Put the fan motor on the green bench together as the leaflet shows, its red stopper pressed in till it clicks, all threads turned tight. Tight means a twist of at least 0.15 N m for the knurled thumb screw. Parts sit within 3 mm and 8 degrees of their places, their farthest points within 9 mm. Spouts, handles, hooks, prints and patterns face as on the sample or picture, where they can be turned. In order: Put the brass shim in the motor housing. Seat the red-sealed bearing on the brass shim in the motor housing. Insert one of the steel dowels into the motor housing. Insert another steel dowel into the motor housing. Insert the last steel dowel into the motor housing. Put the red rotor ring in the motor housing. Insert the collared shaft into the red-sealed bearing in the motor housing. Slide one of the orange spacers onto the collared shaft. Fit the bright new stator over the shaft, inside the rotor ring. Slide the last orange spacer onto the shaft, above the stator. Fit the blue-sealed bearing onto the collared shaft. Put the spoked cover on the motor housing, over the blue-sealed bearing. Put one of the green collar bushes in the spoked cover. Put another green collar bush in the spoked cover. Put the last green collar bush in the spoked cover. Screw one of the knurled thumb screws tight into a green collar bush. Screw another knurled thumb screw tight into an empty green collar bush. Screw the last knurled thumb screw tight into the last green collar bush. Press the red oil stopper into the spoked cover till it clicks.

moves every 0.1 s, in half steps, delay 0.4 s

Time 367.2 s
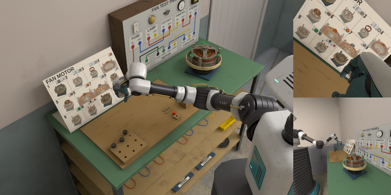C542 R462733511499600500427499568020t515522624i515572625m507543574r490540566l479539560e557714484

R506542436502482501500
R505530454502486501500
R504518470
R502506485499496502500
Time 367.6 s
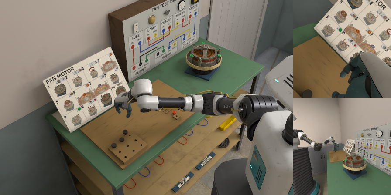C542 R464746494496600502416496554020t515522624i515572625m507543574r490540566l479539560e564722481

hold
hold
R501506498
R501518498501500498500
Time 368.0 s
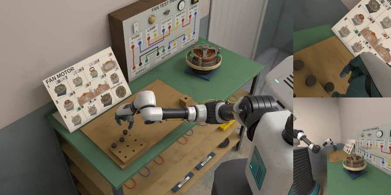C542 R465753484496600503411495545020t515522624i515572625m507543574r490540566l479539560e567729475

R501528498
R499528497
R501526498
R501520498
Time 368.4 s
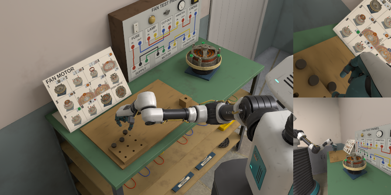C542 R465754484495600502411495545020t515522624i515572625m507543574r490540566l479539560e567729475

R501510498
R501502498
hold
Rt500505500i500496500
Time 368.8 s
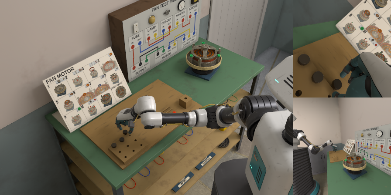C542 R465760483496600502411495545020t515522624i515572625m507543574r490540566l479539560e568732472

hold
Ri500496500
Rt500504500i500496500
Rt500504500i500496500
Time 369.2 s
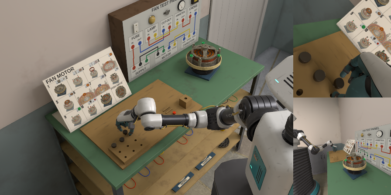C542 R465762484496600502411495545020t515523624i515572625m507543574r490540566l479539560e568733471

Rt500504500i500496500
Rt500504500i501495500
Rt500503499i501496499m500500499
Rt500509497i501491497m500500497r500500497l500500498
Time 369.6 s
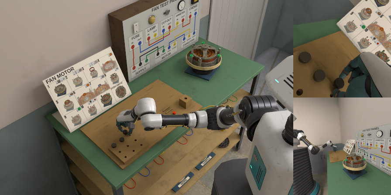C542 R465762484496600502411495545013t515528624i515567625m507543574r490540566l479539560e568733471

Rt501514495i502487495
Ri502488496m500500497r500500497l501500497
Ri502487496m500500497r500500497
Rm500500497r500500497l501501497
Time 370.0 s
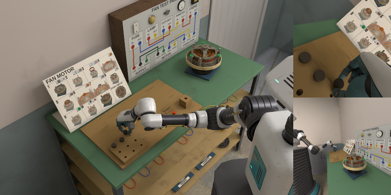C542 R465762484496600502411495545009t515530624i516564625m507544574r490540566l479539559e568733471

Rm500500497r500500497
hold
Rm500500497r500501497l500500498
R501490498
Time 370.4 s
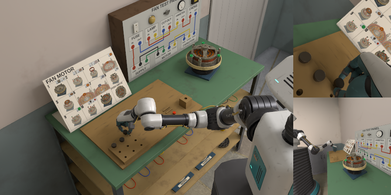C542 R465762484496600502411495545008t515531624i516564625m507544570r490540562l479539556e568733471

R502478497m500500497l500500498
R501462498
R501448503502498501500m500501498r499501499l500501499
R494436517502490501500
R487430537500476500500
